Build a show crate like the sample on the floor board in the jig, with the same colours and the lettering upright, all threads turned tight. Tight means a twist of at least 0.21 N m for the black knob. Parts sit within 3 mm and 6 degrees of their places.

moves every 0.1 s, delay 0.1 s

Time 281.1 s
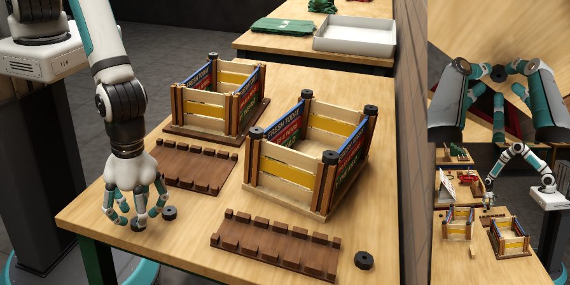C531 R463631398500600500586500450046t500469647i529490646m518525646r482525646l471491646e428486447

R499510501t500505500i493503500m495493500r505493500l508502500
R499505501t500505500i496502500m497496500r503496500l504501500
Rt500505500i496501500m497496500r503496500l504502500
Rt500503500r501499500l502501500
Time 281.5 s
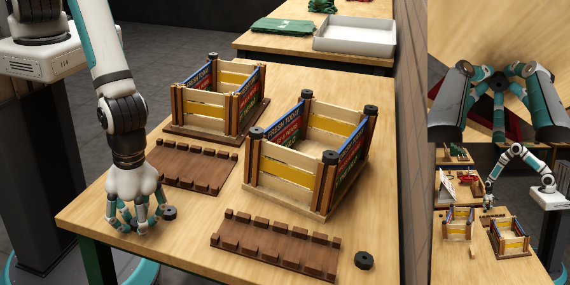C531 R463635398500600500586500450033t500476647i524492646m514520647r486520646l476492646e429488445

Rt500505498i493502497m495493497r505493497l508503497
R499497500t500502500i499500500m499499500r501499500l501500500
R499490500500497500500m499499500l501500500
R499480502500494500500t500506498i493503497m496494497r504494497l507502497
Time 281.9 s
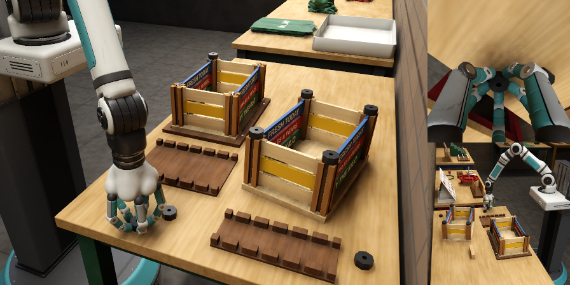C531 R463634398500600500587500450029t500478647i522492646m513518646r487518647l479493646e428487446

R500466505500490500500t500510495i486505493m492488493r509488493l514504493
R500454508500486500500l513504493
R501449513500483500500t500508496i490504495m493491494r507491494l510503495
R502451520500483500500t500506497i491503496m494492495r506492495l508502496
